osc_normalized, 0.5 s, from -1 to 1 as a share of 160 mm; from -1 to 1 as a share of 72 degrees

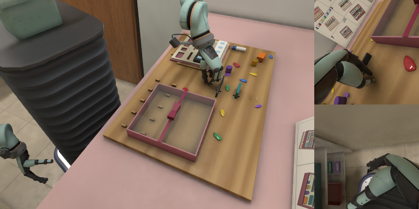R 135 -236 552, 67 57 -47, -5 -60 -80, 81, tips 13 -10 103, 18 89 104, 3 90 105. L 447 282 831, 0 0 -100, -99 11 0, 0, tips 12 -32 104, 14 -46 105, 6 -37 63. Base. Camera 661 -176 1255, -47 48 -74, 74 68 -2

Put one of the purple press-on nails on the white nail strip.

[0.000, 0.000, 0.000, 0.000, 0.000, 0.000, -1.00, 0.000, 0.000, 0.000, 0.000, 0.000, 0.000, 0.000, 0.000, 0.000, -0.004, 0.003, 0.128, 0.000, 0.000, 0.000, 1.00, 0.000, 0.000, 0.000, 0.000, 0.000, 0.000, 0.000, 0.000, 0.000, 0.000, 0.000, 0.000]
